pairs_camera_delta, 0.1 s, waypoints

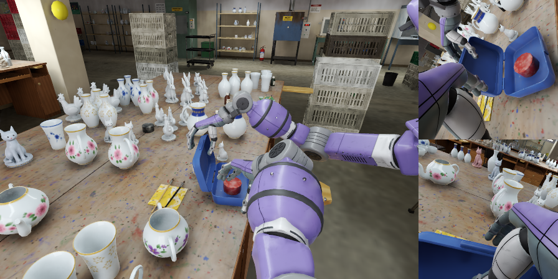R -32 33 829, -21 95 22, -94 -26 22, 57, tips 15 11 125, 21 83 126, 4 83 125, -12 84 122. L 73 146 641, -35 81 46, 30 57 -77, 96, tips 15 12 123, 21 -106 124, 3 -107 126, -12 -107 122. Camera 576, 0 -88 -47

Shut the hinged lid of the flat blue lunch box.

R: position x=+0 y=+0 z=+0 rotation rx=+0.2 ry=+0.0 rz=+0.2 grip=-1 thumb thumb_x=+0 thumb_y=+0 thumb_z=+0 index index_x=+0 index_y=+0 index_z=+0 middle middle_x=+0 middle_y=+1 middle_z=+0 ring ring_x=+0 ring_y=+0 ring_z=+0 | L: position x=-1 y=+4 z=-9 rotation rx=-0.2 ry=+0.1 rz=-0.3 thumb thumb_x=+0 thumb_y=+0 thumb_z=+1 index index_x=+0 index_y=+0 index_z=+0 middle middle_x=+0 middle_y=+0 middle_z=+0 ring ring_x=+0 ring_y=+0 ring_z=+0
